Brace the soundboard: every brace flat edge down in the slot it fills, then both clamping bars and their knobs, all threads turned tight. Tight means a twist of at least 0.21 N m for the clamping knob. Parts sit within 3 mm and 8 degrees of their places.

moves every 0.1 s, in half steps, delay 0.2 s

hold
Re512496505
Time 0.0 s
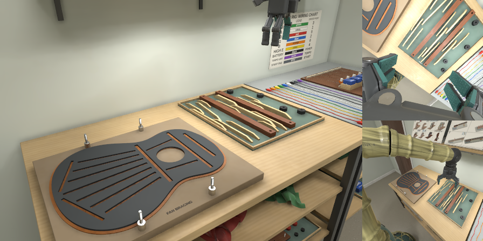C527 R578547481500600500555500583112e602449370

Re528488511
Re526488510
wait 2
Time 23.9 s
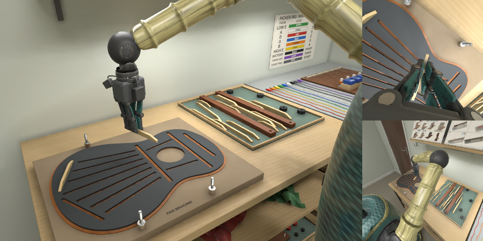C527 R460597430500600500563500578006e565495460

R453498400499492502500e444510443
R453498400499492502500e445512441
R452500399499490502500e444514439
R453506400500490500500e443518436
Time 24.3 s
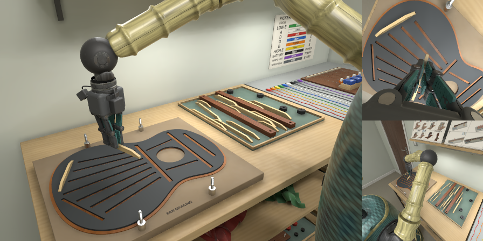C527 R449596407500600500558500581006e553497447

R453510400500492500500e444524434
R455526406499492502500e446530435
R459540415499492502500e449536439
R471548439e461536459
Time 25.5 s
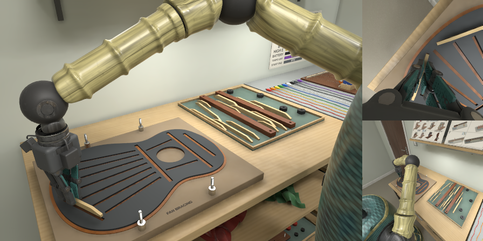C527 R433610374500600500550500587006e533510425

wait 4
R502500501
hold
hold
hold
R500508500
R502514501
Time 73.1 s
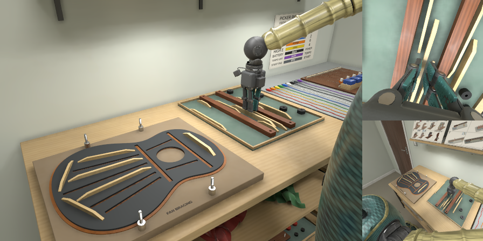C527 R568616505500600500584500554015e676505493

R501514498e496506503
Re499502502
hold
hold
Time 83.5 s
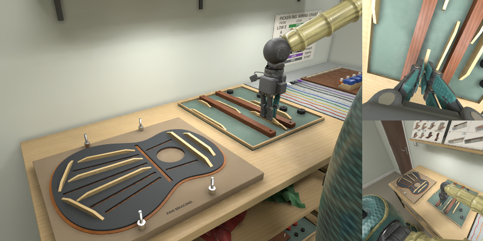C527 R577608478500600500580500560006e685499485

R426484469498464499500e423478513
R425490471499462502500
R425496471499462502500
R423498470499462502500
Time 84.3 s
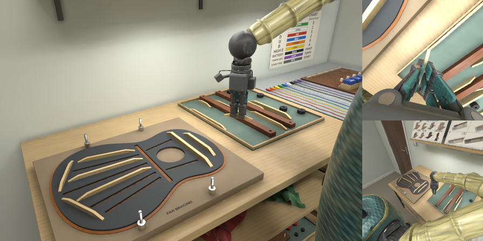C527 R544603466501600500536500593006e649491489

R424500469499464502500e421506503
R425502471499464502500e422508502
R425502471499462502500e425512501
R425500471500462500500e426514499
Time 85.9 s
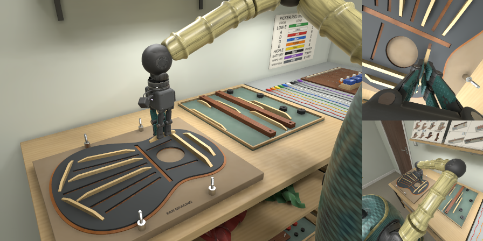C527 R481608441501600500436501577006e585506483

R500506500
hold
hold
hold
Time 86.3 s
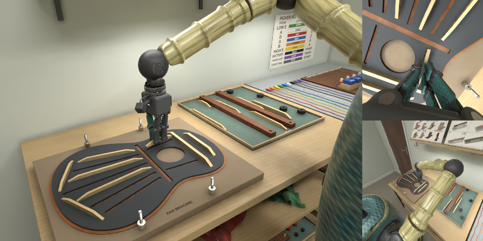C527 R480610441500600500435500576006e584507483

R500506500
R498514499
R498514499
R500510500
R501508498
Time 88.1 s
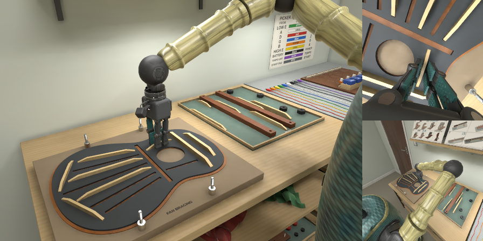C527 R480614441500600500435500576016e582509483

hold
R500482500
R502466501502502501500
R513460514502512501500e524480502
R523466528500522500500e536482510
R529478538498530499500e539482512
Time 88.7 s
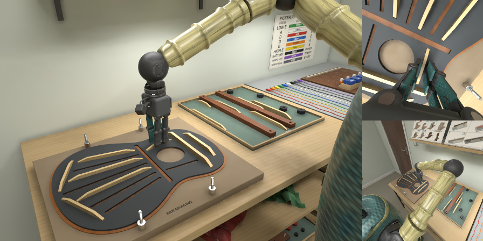C527 R481609441500600500437499577016e585505483

R531488539500534500500e538484509
R533492540500536500500e538486509
R533494540501536498500e538486509
R532496542501536498500
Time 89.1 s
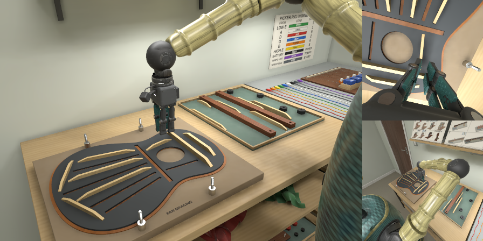C527 R486605448499600500454500589016e592502485

R532498542500536500500
R532498542500536500500
R533498540500534500500
R533500540500534500500e536492508
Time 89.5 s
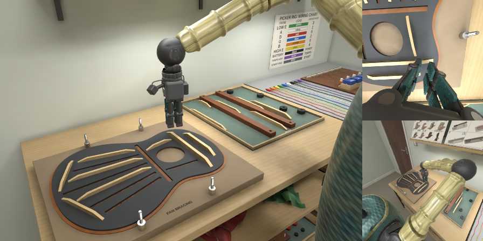C527 R494604459500600500483500599016e603499487

R533498540500536500500e536494508
R532498542501536498500e534492504
R530498541501536498500e532492504
R531500539500536500500
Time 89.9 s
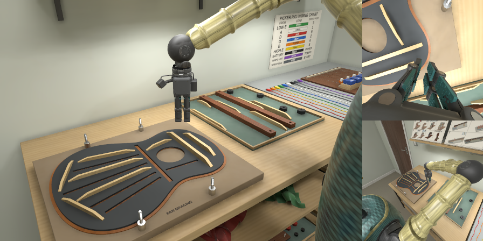C527 R502604468500600500510500599016e611497488

R533500540500536500500
R535500541500534500500
R533500540501534498500e530494503
R530500541501536498500e528496503
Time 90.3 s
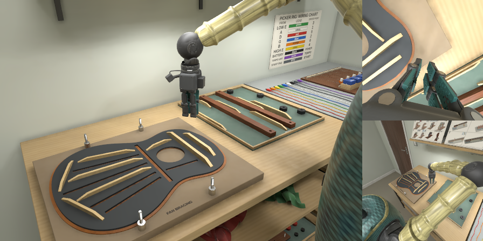C527 R509604477500600500537501593016e618495489

R532502542500536500500e529494502
R533502540500536500500e530492500
R533502540500536500500e527494501
R530504541501536498500e525494500
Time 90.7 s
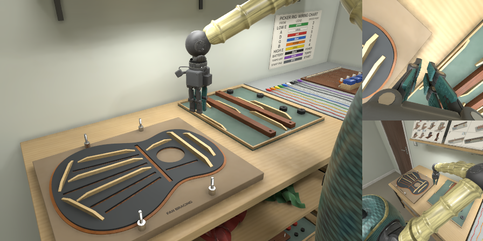C527 R516605486500600500561500579016e625494489

R531510539501534498500e522498501
R530516537500528500500e520502504
R526518532502520501500e518504505
R516516522503510499500
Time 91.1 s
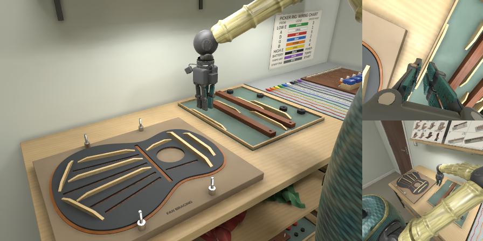C527 R522606494500600500578500563016e629493489

R505512507
R500504500500500500500
hold
hold
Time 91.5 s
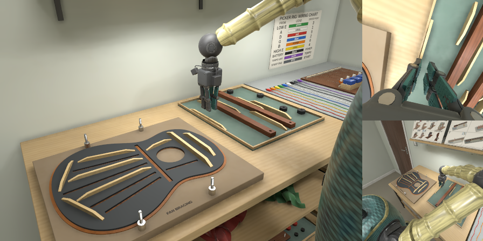C527 R526610499500600500584500555016e632494490

hold
hold
hold
R492522494
R485542490
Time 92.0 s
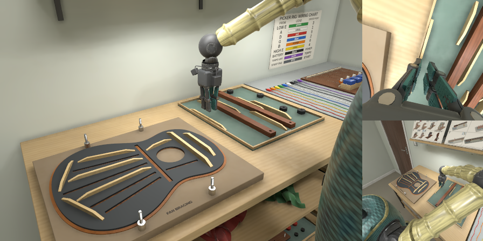C527 R526610499500600500584500555016e632494490

R488538493
R495522497e490512506
R501512498e496510507
R500512500e497508505
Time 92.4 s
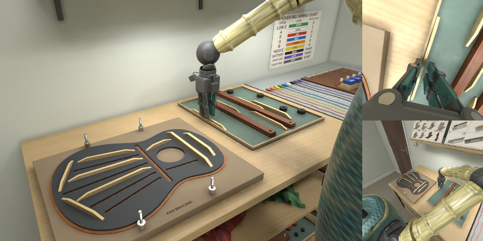C527 R524617498500600500583500555016e627496491

R498508499
hold
R501500498500500500484
R500500500
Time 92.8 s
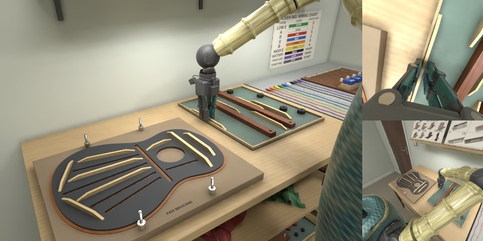C527 R524619498500600500584500555016e626497492

hold
hold
hold
hold
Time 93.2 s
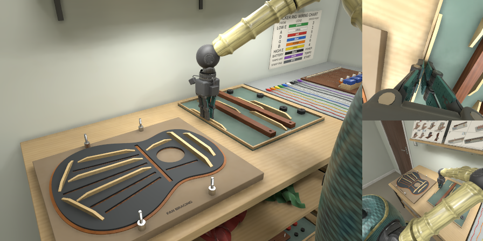C527 R524619498500600500584500555006e626497492

R500476500
R499452497
R496434491500498500500e516476486
R487430482500492500500e512478486
R470434463500480500500e494480486
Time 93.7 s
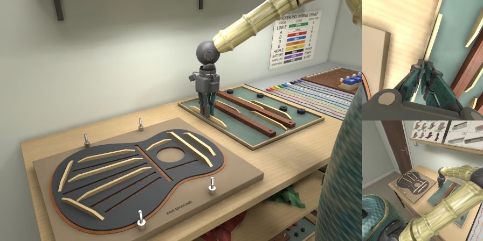C527 R524612497500600500583500555006e629494490

R455442444501468498500e474482484
R446460428501464498500e458486485
R440476421500464500500e447492485
R439490420498464499500e442498485
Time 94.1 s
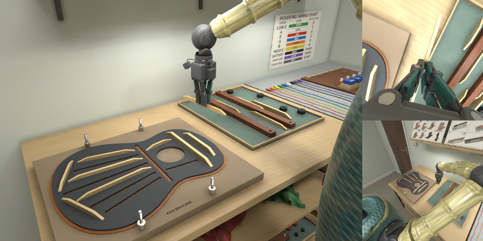C527 R517598488500600501572500569006e624490486

R439496420497462501500e440504486
R439500420499462502500e437506487
R439500420500464500500e435506486
R439500420500464500500e432508482
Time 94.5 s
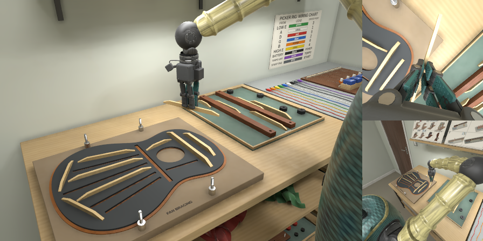C527 R505596473500600500553500585006e614489484

R439500420499462502500e433510480
R439500420499462502500e434512479
R439500420499464502500e431514477
R439500420500464500500e430516474
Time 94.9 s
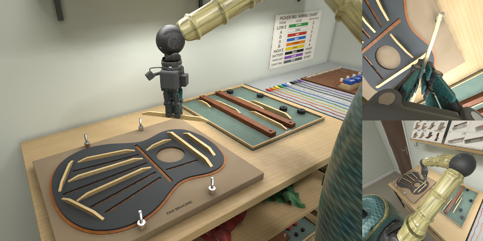C527 R489596453500600500523500597006e595492478

R439500420500464500500e431516472
R439502420499462502500e431518468
R439500420499462502500e432520466
R439500418499464502500e433522464
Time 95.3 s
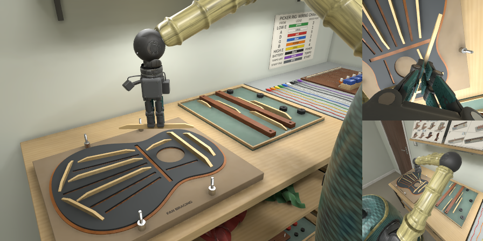C527 R476596435500600501495500600006e579495472

R439500418500464500500e432522462
R439506420500462500500e430528461
R440514421499464502500e431532459
R443528424499466502500e434536458
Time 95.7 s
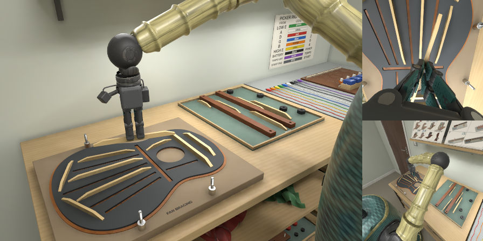C527 R462596417501600500467500594006e563500463

R448540432499470502500e436540459
R464548453499482502500e452536472
R479548475e471528487
R493534492e487516495
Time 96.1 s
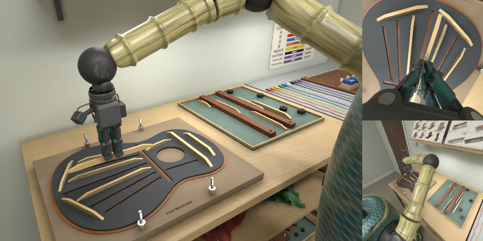C527 R450603401501600500446500584006e550509454

R498518499e496508500
Re499504502
hold
hold
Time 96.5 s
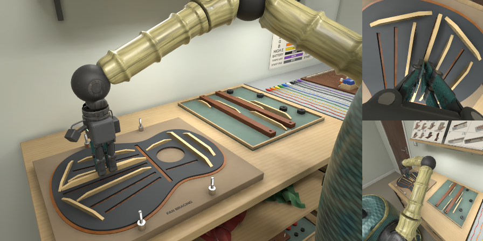C527 R448609399500600500445500583006e548511454

R503508499
R503516499
R500516500
R500510500
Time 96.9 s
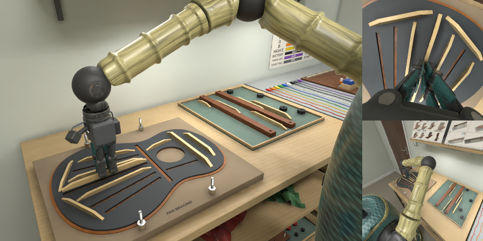C527 R449611399500600500445500583006e548512454

R501506498
R501506498
R500504500
R500502500
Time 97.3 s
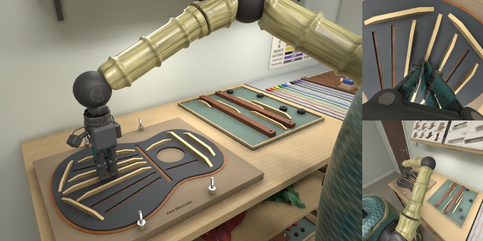C527 R449613399500600500445500583006e547512454

hold
hold
R500500500500500500510
hold
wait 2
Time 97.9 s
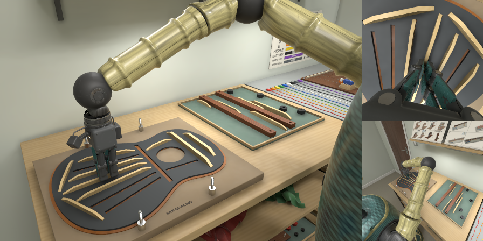C527 R449613399500600500445500583011e547513454

hold
hold
R500484500
R504468502500500500496
R524462515500506500500e526476516
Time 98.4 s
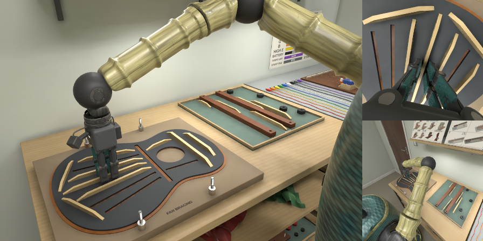C527 R449612399500600500445500583016e547512454

R546466529501514498500e543470530
R567474545500522500500e561460539
R584484551500528500500e573458546
R591492555500530500500e579460547
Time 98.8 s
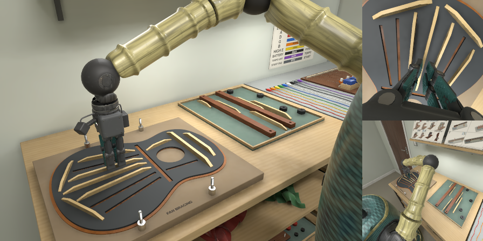C527 R458605405500600500453500589012e557505459

R592498558501532498500e580464545
R591498560499532497500e579466542
R591498560499530497500e583468540
R592500558500530500500e585470536
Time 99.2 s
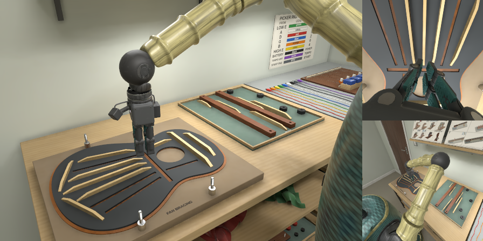C527 R478604418499600500476500597012e574496469

R592500558501530498500e587472533
R592500558499530497500e587476528
R590500557499532497500e590478527
R590498557501532498500e592480524
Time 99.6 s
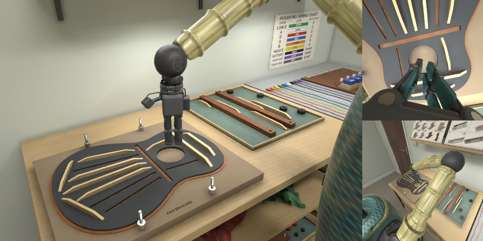C527 R498604430499600500498500600012e594490476

R592498558501530498500e592482522
R592500558501530498500e593486520
R590500557501530498500e595488517
R590500557501530498500e599492514
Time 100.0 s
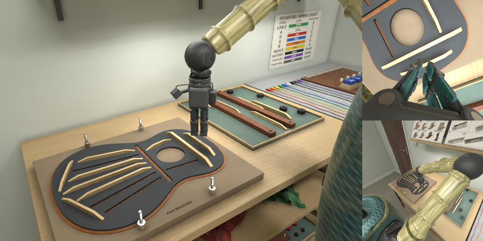C527 R518604443499600500522500598012e615486482

R590498557501532498500e601496511
R592498558501532498500e602498509
R591500560501530498500e604502505
R589500559501530498500e605508504
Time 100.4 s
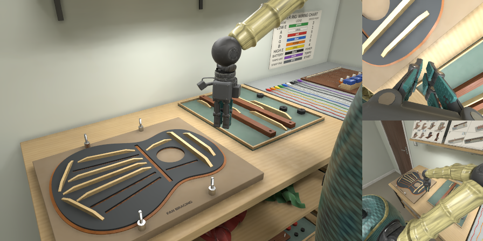C527 R538604456499600500544500590012e638486485

R590500557499530497500e606512500
R592498558501530498500e608516497
R592500558501532498500e610520493
R591500560501532498500e608526489
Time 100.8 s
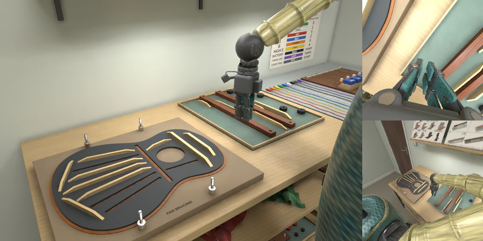C527 R558604468499600500563501577012e663489485

R589502559501530498500e606532488
R590506557501530498500e603536485
R585510554502528496500e594540485
R565516544502520496500
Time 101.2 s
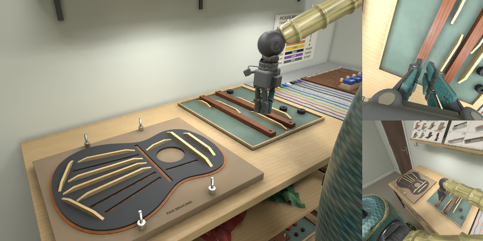C527 R578605481499600499580502560012e688497483

R545520531502512496500
R523518517502506496500
R508510506
R501504503
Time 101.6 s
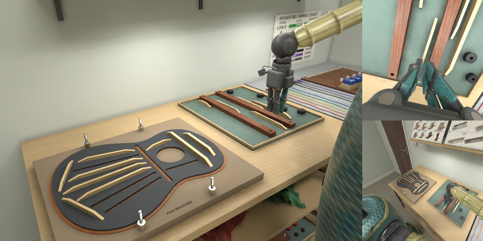C527 R589609487500600499586501551012e699503481

hold
R500500500
hold
R498502499
R491520495e487504511
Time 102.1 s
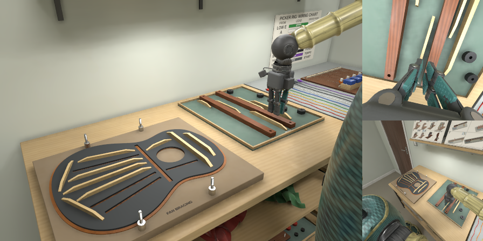C527 R589610488500600500586500551012e699503481

R485538490e472504519
R489538492
R495526497
R500518500
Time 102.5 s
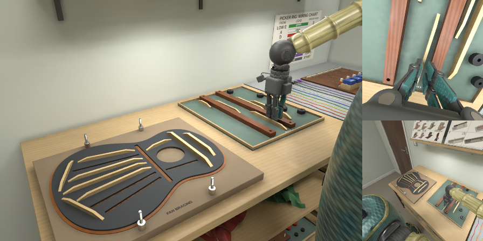C527 R587616487501600500586499551012e693503484

R500514500
hold
hold
R501500498500500500488
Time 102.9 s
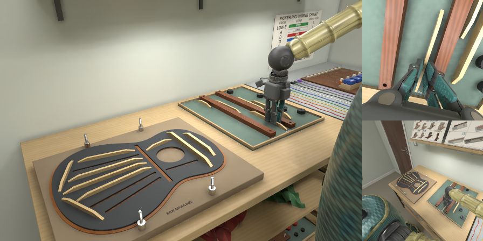C527 R587619487500600500586500551012e692504485

hold
hold
hold
hold
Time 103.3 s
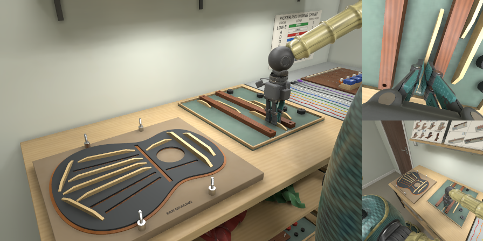C527 R587619487500600500586500551006e692504485

hold
R498476499
R496452498e518492487
R484440492500496500500
R466442482500490500500
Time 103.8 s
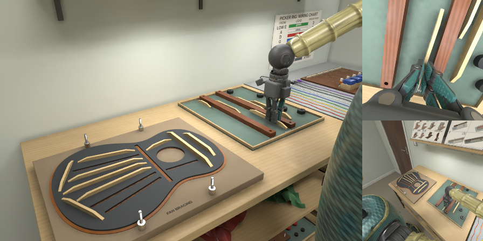C527 R587614487500600500586500551006e694503484

R437454469500480500500e441460500
R414468457500472500500e411458509
R405484454500470500500e393462513
R403492453499470502500e390470514
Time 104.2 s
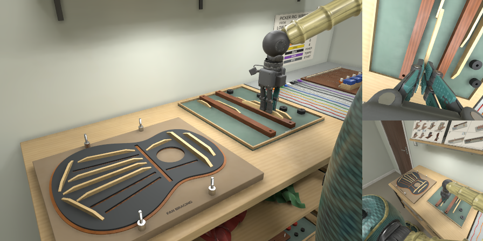C527 R574604480501600501578499563006e682494483

R403496453499470502500e391476512
R401500452498470504500e392484508
R401502452499470502500e392490506
R402500450499470502500e392494504
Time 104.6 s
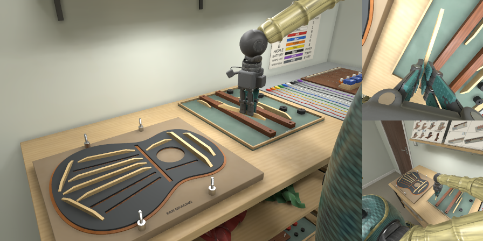C527 R553603470501600501562499579006e657488485

R401500452499470502500e395496501
R403500453499470502500e397502497
R403502453499470502500e399506494
R401502452499468502500e400510492
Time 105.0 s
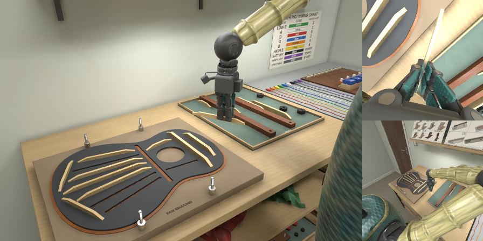C527 R531603459501600501542499591006e633486485

R401500452499468502500e402512489
R401500452499470502500e406514486
R403500453499470502500e406518484
R403502453499470502500e407522482
